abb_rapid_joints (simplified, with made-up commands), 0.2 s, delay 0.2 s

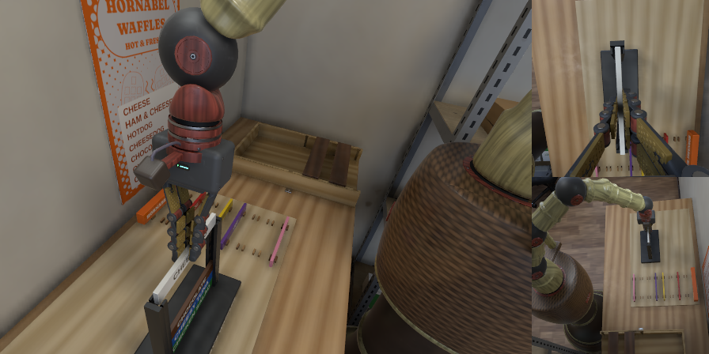R joints -46 26 28 89 11 33 110, 434 455 226, -3 11 -99, 96 29 0, 7. Torso joints 415. Camera 210 656 574, 40 -72 -57, -82 -56 13
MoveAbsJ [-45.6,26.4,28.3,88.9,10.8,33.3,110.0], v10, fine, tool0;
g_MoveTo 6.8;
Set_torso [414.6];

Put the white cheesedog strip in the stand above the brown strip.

MoveAbsJ [-45.6,31.9,30.7,86.3,12.6,27.9,108.0], v200, fine, tool0;
g_MoveTo 0.0;
